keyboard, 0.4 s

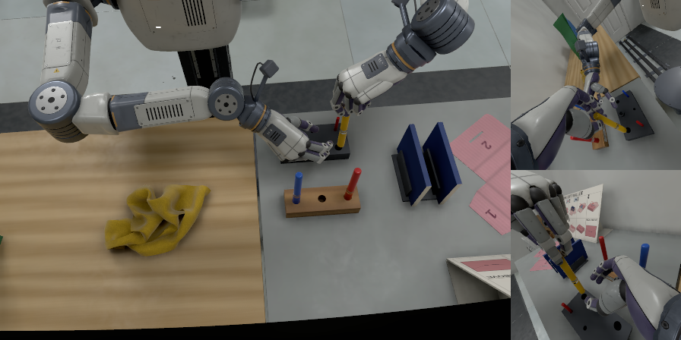R 104 766 466, 69 64 33, 44 0 -90, 33, tips 15 23 124, 24 71 125, 7 71 125, -10 40 66, -22 39 59. L 156 677 482, -6 100 -6, 97 7 21, 5, tips 14 -37 124, 25 -59 126, 6 -55 125, -11 -43 56, -22 -42 51. Base. Camera 868, -4 89 46, 100 4 0

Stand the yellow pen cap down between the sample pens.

R> a64 r60 s21 x1 L> a24 r1 s64 q19 x5
